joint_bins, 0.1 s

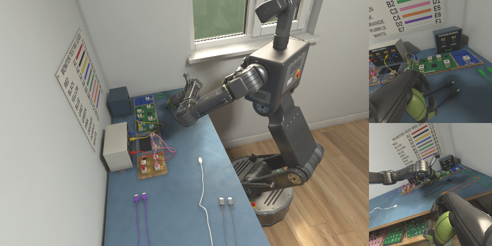R joints 6 36 -29 129 79 -58 29, 276 0 133, -49 72 -50, 82 57 0, 9, tips 18 30 106, 18 64 108, 7 43 74, -10 40 66, -21 39 59. L joints 50 42 -70 107 14 -97 132, 531 242 59, 41 -12 -90, -39 -92 -6, 9, tips 17 -30 106, 18 -64 108, 6 -43 74, -10 -40 66, -22 -39 60. Torso joints 426. Base. Camera -378 1005 898, 56 -52 -65, -72 -68 -9

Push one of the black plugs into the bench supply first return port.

128 128 128 128 128 128 128 25 128 128 128 128 128 128 128 128 128 128 128 128 128 128 128 128 122 126 121 125 129 142 23 128 128 128 128 128 128 128 128 128 128 128 128 128 128 128 128 128 128 128
